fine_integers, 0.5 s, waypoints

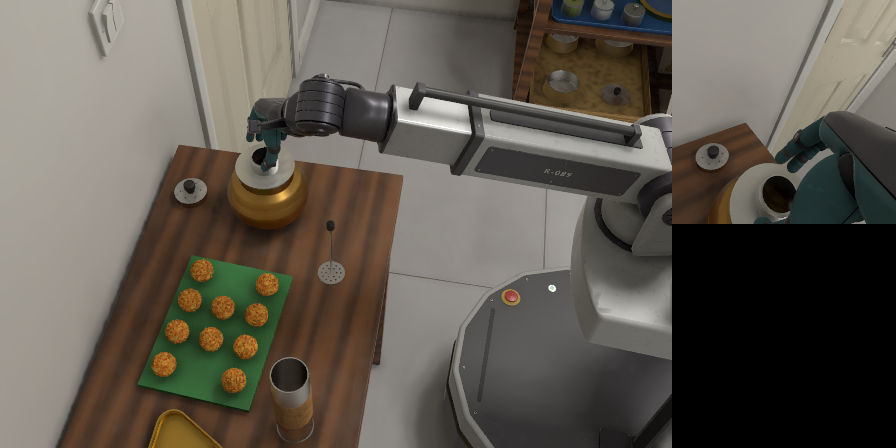R 712 88 186, 25 16 -95, 54 -84 0, 54, tips 16 12 122, 24 80 123, 6 81 123, -8 28 67, -17 30 58. Camera 366 928 1219, 14 -56 -81, -97 -24 0
71182,8772,18605,-29034,-8507,-4483,5393,1556,1157,12206,2353,8024,12320,602,8075,12319,-780,2816,6678,-1694,3025,5802

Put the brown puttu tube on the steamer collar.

66863,26618,22943,-28227,-10185,-4524,7385,1556,257,12206,2353,9124,12220,603,9192,12319,-820,3082,7771,-1746,3258,7083
